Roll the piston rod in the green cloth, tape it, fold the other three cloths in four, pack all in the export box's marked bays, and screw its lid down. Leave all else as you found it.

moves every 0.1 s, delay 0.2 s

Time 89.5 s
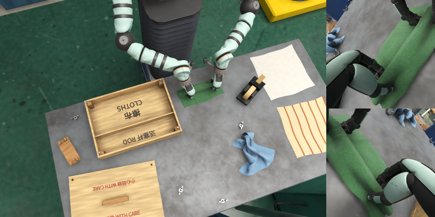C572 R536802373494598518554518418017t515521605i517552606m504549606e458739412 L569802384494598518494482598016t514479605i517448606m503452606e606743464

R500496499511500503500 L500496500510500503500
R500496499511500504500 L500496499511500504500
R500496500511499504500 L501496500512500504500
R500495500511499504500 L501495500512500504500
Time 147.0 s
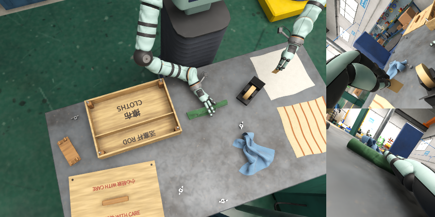C572 R564815358543582462521450416023t547587563i522620581m503626588e479750397 L636753386485591461534542584000t513468605i518458605m504462606e679688480

R502502492m499499501
R501502495m499499501
Rm499500500
hold
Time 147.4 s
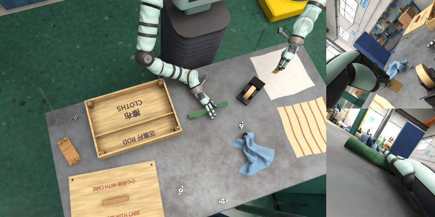C572 R565815355543582463521451416024t547587563i522620581m504627588e480750396 L636753386485591461534542584000t513468605i518458605m504462606e679688480

Rm499500500
hold
hold
R499497500m499500501
R499494501e498495496
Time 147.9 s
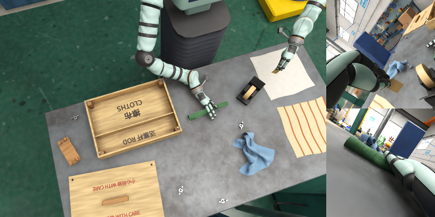C572 R565815355543582463521451415024t547587563i522620581m503628586e480749396 L636753386485591461534542584000t513468605i518458605m504462606e679688480

R498490505
R496488510m500500499
R495490514m501500499
R494494516500500500500
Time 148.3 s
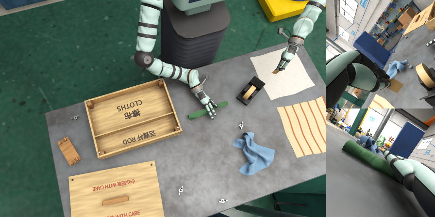C572 R564811357543582463521451415024t547587563i522620581m503628587e478748395 L637753386484591461534542584000t513468605i518458605m504462606e679688480

R495496517m501500500
R495498516m500499500
R495504513e498504504
R497509509m500503496
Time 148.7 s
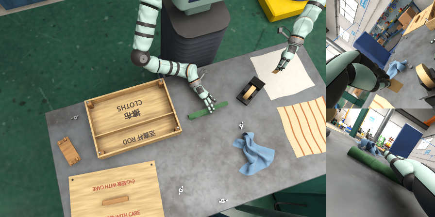C572 R562811364543582463521451415023t547587563i522620581m504625591e474749397 L636753386485591461534542584000t513468605i518458605m504462606e679688480

R498509505
R498508503m500500499
R499505500m499500499
R500503497m497499500
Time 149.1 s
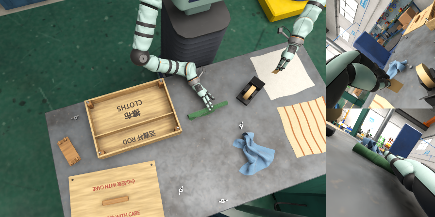C572 R562814366543582462521450416025t547587563i522620581m506630584e474751399 L636753386485591461534542584000t513468605i518458605m504462606e679688480

R502503494m497499500
R503502492m496498500
R502502491
R502501491m496497501
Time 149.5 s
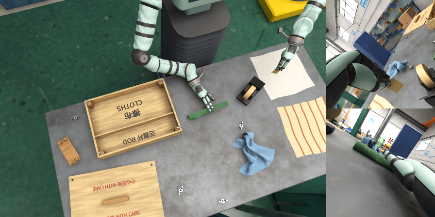C572 R563814363543582462521450416026t547587563i522620581m504631583e475751399 L637753386485591461534542584000t513468605i518458605m504462606e679688480

R502499492m497498501
R501499492m498497502
R502499492m499498502e507495495
R502499492m500498502
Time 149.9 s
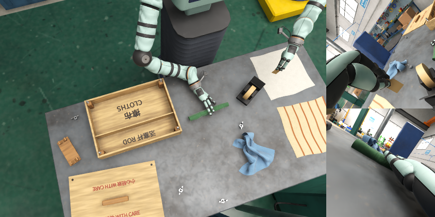C572 R564815360543582463521451416025t547587563i522621581m502628584e477751397 L637753386484591461534542584000t513468605i518458605m504462606e679688480

R502499492m501500502
R502499492
R502499492m502500502
R502499492
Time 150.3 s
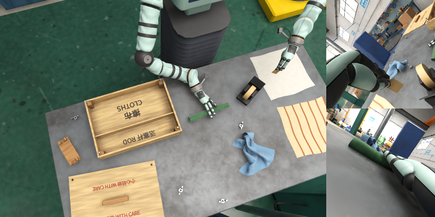C572 R565815356543582463521451415024t547587563i522620581m502628586e479749396 L637753386485591461534542584000t513468605i518458605m504462606e679688480

R502500492m501501500
R502500492
R501500494
R501500497
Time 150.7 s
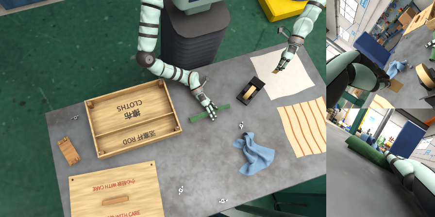C572 R566815352543582463521451416025t547587563i522620581m504630584e481749395 L636753386485591461534542584000t513468605i518458605m504462606e679688480

hold
Rm499498502
Rm499498503
hold
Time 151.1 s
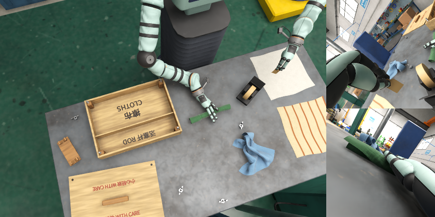C572 R566815351543582463521451416025t547587563i522620581m504630584e482749395 L636753386485591461534542584000t513468605i518458605m504462606e679688480

Rt500500499m499498503
Rm499498503
Rm499498502
Rt500500501
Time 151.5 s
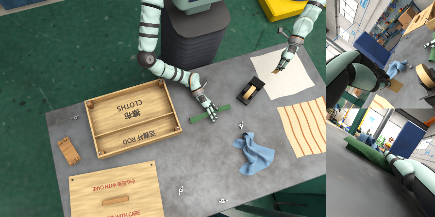C572 R566815351543582463521451416025t546587562i522620581m504630584e482749395 L636753386485591461534542584000t513468605i518458605m504462606e679688480

Rt500500501m499497502
Rm499497503
Rm499498502
Rm499497502
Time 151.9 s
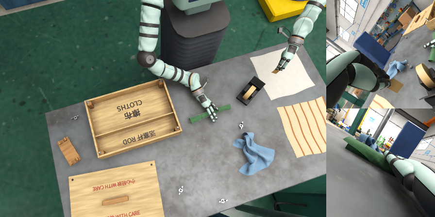C572 R566814351543582462521450416025t547587563i522620581m504629586e482748395 L636753386485591461534542584000t513468605i518458605m504462606e679688480

Rt501500500m499498501
Rm499498500
hold
Rm499500498
Rt499500500m499499498
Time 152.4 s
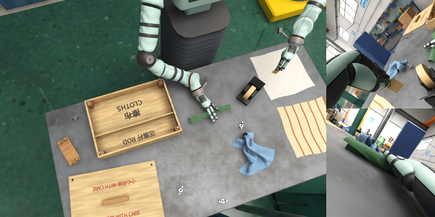C572 R566815351543582463521451416025t548587563i522620581m504628587e482749395 L636753386485591461534542584000t513468605i518458605m504462606e679688480

Rm500498500
R499500499m500499502
R500500498t499500500m501501501
R501500497
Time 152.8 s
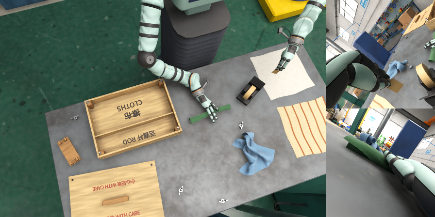C572 R566815351543583464521451415023t547587562i522620581m503626586e482749395 L636753386485591461534542584000t513468605i518458605m504462606e679688480

R501500495m501500501
R501500494m500501500
R501501494m500501500
R501501494
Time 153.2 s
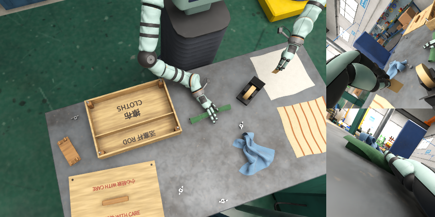C572 R567815349543582463521451415024t546587562i522620581m504628586e483748395 L636753386485591461534542584000t513468605i518458605m504462606e679688480

R501501494e503504502
R501502494e503505503
R501502494
R501502495t499500501
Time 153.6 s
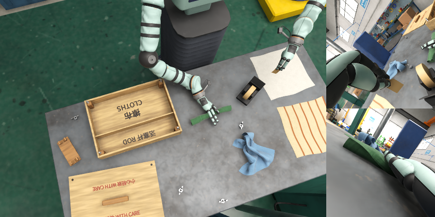C572 R568815347543582463521451416025t546587562i522620581m504630585e484749395 L637753386484591461534542584000t513468605i518458605m504462606e679688480

R500502497
hold
R499503499m499498502
hold
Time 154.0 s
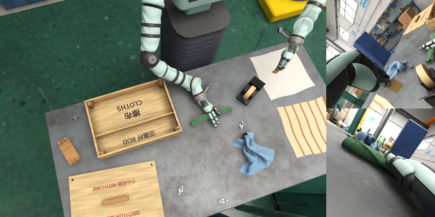C572 R569815345543582463521451416025t547587562i522620581m504630585e485749395 L636753386485591461534542584000t513468605i518458605m504462606e679688480

hold
R499500500m499499501 L492500500499499500500
R499496500t497500502 L484503500497497501500
R499491501 L476506501496496501500
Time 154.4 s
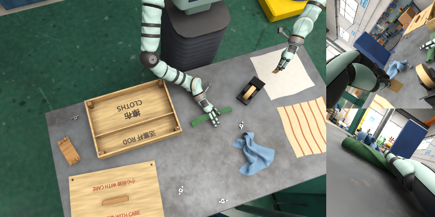C572 R569815345543582463521451416024t547587562i522620581m504628586e485749395 L635753386485591461533542584000t513468605i518458605m504462606e679689480

R498487502t497500501m500501499 L470506502495495501500
R498484503t501500500 L468506503494495502500
R498484503t502500499 L468507503493495502500
R498485502500499501500 L467508502493494502500
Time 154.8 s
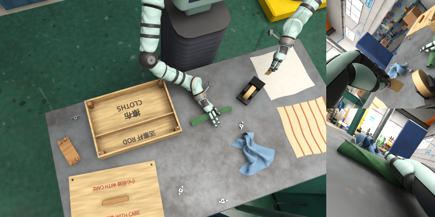C572 R568811345543582463521451415024t544587563i522620581m503628586e482747394 L626756386486588454527548583000t513468605i518458605m504462605e680698476

R497485501500498502500e494487492 L468508500494494502500e493529477
R494485500501495503500 L469509497494495502500e490529475
R490486499502492506500 L470510494494495501500
R487487498503490508500 L473509492495495501500
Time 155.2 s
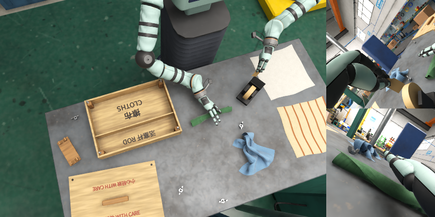C572 R567805346542583465524452416024t546587563i522620581m503629586e479741390 L612760385487583445519556580000t513468605i518458605m504462605e677711467

R486489498504489509500 L476509491495495500500
R486490499504488509500 L479508491496496500500
R486490498503488509500 L481507491496497501500e484521484
R486490498503488509500 L482507491496497501500e483519485
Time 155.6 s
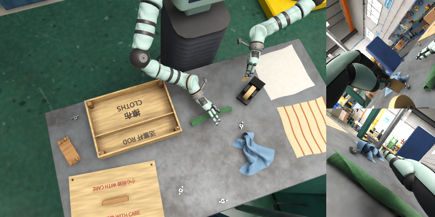C572 R562801345536590474543460419024t546587563i522620581m503629586e474729386 L601765381491578438512562577000t513468605i518458605m504462605e670724458

R486491498504488509500 L483507491497497500500e482520486
R486492498504488509500 L483507491497497500500e482520487
R487491498503488509500 L483507491496497500500e481520488
R487491498503489510500 L484507490496496500500e480518489
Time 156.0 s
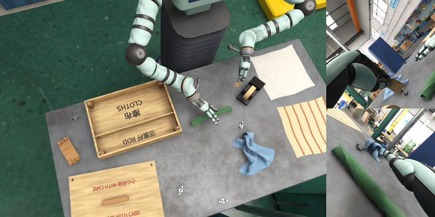C572 R556797344528595485562470427024t546587563i522620582m503629586e473716382 L593768376493575434508566574000t513468605i518458605m504462605e663733452

R487491499503489510500 L483507491497496501500
R487491498503488509500 L483507491497497501500
R487491498504488509500 L484507491496497500500
R487491499504489510500 L483507491496497500500
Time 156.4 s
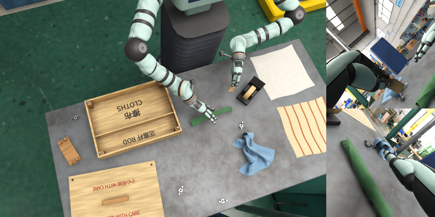C572 R549794343516598492577483439024t546587563i522620582m503629586e476703380 L586772371497571430504570571000t513468605i518458605m504462605e654741448

R488492499503489510500 L484506492497497500500
R491493499502492507500 L488504494498498500500e484507492
R494494499501495504500 L493502497
R497497501 L497500499499499500500
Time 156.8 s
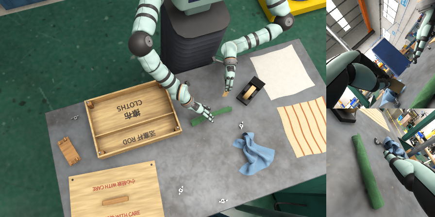C572 R543791342503600499588497452024t546587563i522620582m503629586e481693380 L579775366500568426501574568000t513468605i518458605m504462605e645747444

hold
R500499502500500501500
hold
R501498501
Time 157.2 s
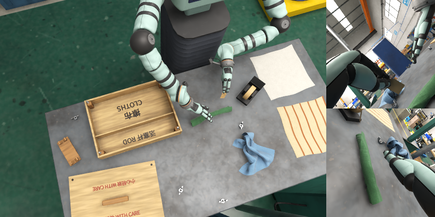C572 R542791342501600500589499455024t546587563i522620582m503629586e482692380 L577776365501567426500574567000t513468605i518459605m504462605e644748444

hold
L500499501
R501498501
R502498501
R502498501
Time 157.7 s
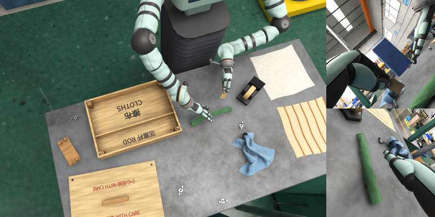C572 R542791342500600500589500455024t546587563i522620582m503629586e483691379 L577776365501567426500574567000t513468605i518459605m504462605e644748444

hold
hold
hold
Rt501498502i500497504m501494506
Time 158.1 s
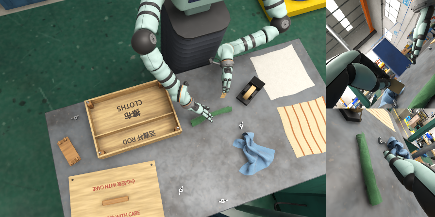C572 R543791342500600500589500455024t546587563i522620582m503629586e483691379 L577776365501567426500574567000t513468605i518459605m504462605e644748444

Rt499493508i502492509m501458521
Rt494487513i502481516m501417505
Rt486483514i502478516m501413466
Rt483485510i501486509m500443451
Ri500489505
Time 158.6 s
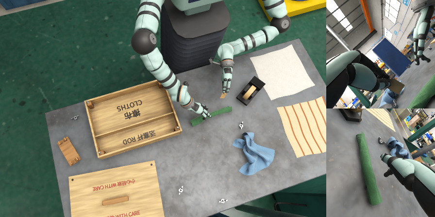C572 R543791342500600500589500455000t538574577i524601598m504539582e483691379 L577776365501567426500574567000t513468605i518459605m504462605e644748444

Rt492496501i500493503
Rt497498501m500500494
R500499501500499500500t500498501m500501496
R501499500500497500500 L499500499
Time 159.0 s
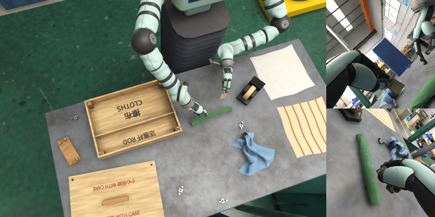C572 R543791342500600500589500455000t527568579i524593601m504533557e483691379 L577776365501567426500574567000t513468605i518459605m504462605e644748444

R503499499500495500500t500498500 L498502497499500499500
R504499499500492499500 L497504494499500498500
R505500498500489499500 L496505493499499497500
R505500498500488499500 L495505492499499496500
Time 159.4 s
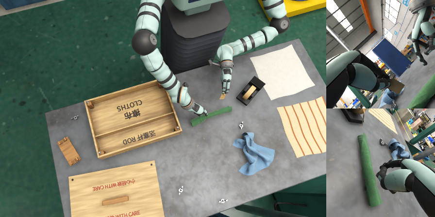C572 R544791341501600500593499462000t528565579i525592602m504534554e483693379 L577778364502566425501575566000t513468605i518459605m504462605e642748443

R505500498500487499500 L496506492498499496500
R505500498500487499500 L495506492498499497500
R505500498499488500500 L496506492499499497500
R506500498499488500500 L496505492499499497500
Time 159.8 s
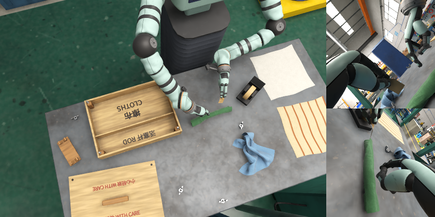C572 R546792339502600500598498481000t527565579i525592602m504534554e484698379 L575781359507564424504576565000t513468605i518459605m504462605e637749441

R506499498500488499500 L495505492499499497500
R505499498500488499500 L496506492499499497500e488498492
R506500497500488499500 L495506492499499497500
R506500497500488499500 L495506492499499496500
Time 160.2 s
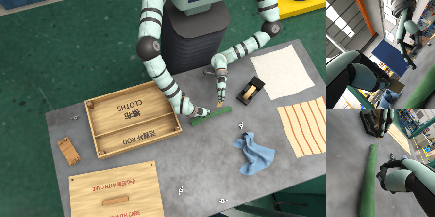C572 R549792338503600501600497502000t527565579i525592602m504534554e488702378 L573784355512563423507577564000t513468605i518459605m504462605e632750438

R505500498499489499500 L496506493499500496500
R504499499499492500500 L497504495499500498500
R503499500500494500500 L499501497499499499500
L499499500
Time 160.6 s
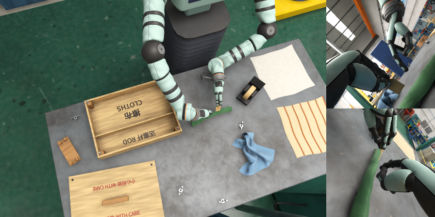C572 R550793336504600501599496515000t527565579i525592602m504534554e492707378 L571787351515561422510577563000t513468605i518459605m504462605e627750436

L500499501
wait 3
R500498502
L502499502
L503499502
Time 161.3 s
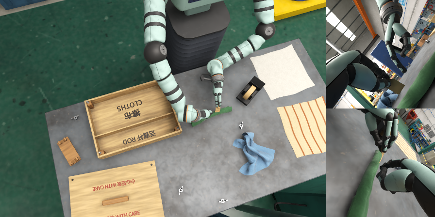C572 R551793336504600501598496518000t527565579i525592602m504534554e493708378 L571787351516561422510578562000t513468605i518459605m504462605e626750436

hold
hold
L500500501
L500502501
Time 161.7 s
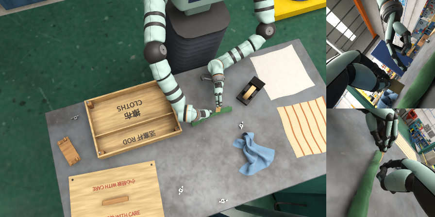C572 R551793336504600501598496518000t527565579i525592602m504534554e493708378 L571787351516561422510578562000t513468605i518459605m504462605e626750436

L501504501
L501505502
L500505504
L500504506
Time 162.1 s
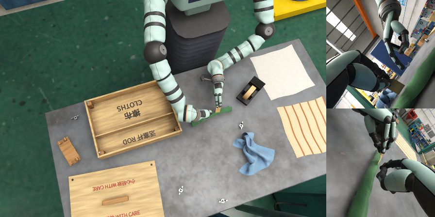C572 R551793336504600501598496518000t527565579i525592602m504534554e493708378 L571790351516561422510578562000t513468605i518459605m504462605e625751437

L499504506
L499504506
L500505506
L500505506
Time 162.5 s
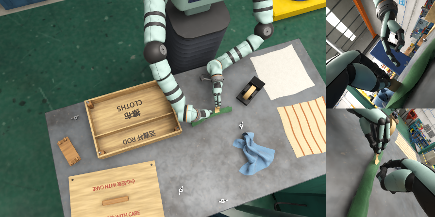C572 R551793336504600501598496518000t527565579i525592602m504534554e493708378 L571792353516561422510578562000t513468605i518459605m504462605e625753438

L500503505
L500501503
hold
hold
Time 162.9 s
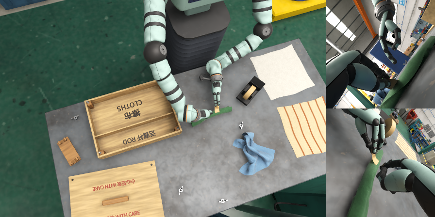C572 R551793336504600501598496518000t527565579i525592602m504534554e493708378 L571794355516561422510578562000t513468605i518459605m504462605e624754439

hold
R502499502
R505499503
R508499505
R510500506
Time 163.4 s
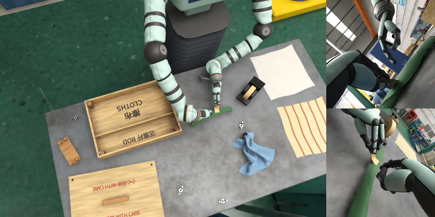C572 R552793337504600501598496518000t527565579i525592602m504534554e494708378 L571794355516561422510578562000t513468605i518459605m504462605e624754439

R510500507
R510500507
R510500506
R510502505
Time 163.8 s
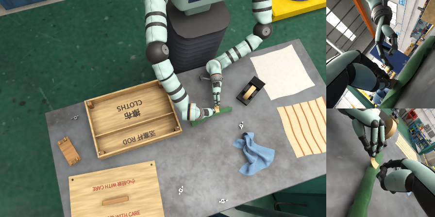C572 R556794339504600501598496518000t527565579i525592602m504534554e496708378 L571794355516561422510578562000t513468605i518459605m504462605e624754439

R508504505
R506506505
R504508503
R502508503
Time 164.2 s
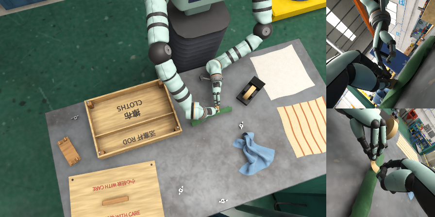C572 R559796341504600501598496518000t527565579i525592602m504534554e498710379 L571794355516561422510578562000t513468605i518459605m504462605e624754439

R501506503
R500503502
hold
R500499501
